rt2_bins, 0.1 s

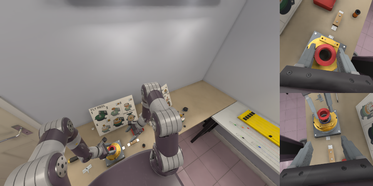R 323 -99 194, 1 66 -75, 100 0 1, 75. L 324 56 123, 14 -57 -81, -97 -26 1, 56. Base. Camera 16 -38 947, 65 -33 -69, -45 -89 0

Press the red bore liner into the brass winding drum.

0 128 128 128 128 128 128 52 128 127 127 128 128 128 130 128 128 128
